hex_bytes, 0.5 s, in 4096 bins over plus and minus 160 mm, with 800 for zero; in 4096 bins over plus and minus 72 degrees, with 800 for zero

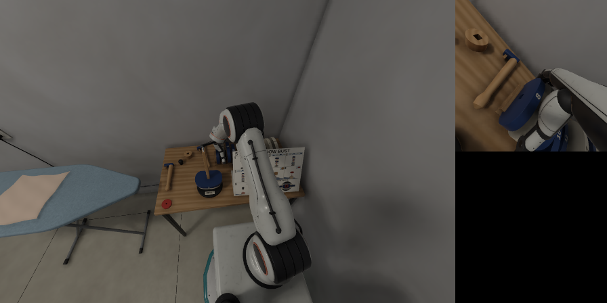R -45 851 703, 21 97 -11, -23 16 96, 136, tips 22 -44 157, 30 171 161, 6 173 162, -18 173 157, -41 168 129. Base. Camera 920, 0 77 64, 100 0 0

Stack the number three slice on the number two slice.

7E38B17E98008008000007FC84082D7FF7EB7FB7FF8057EC8017CF82E7FD7C583B800800800
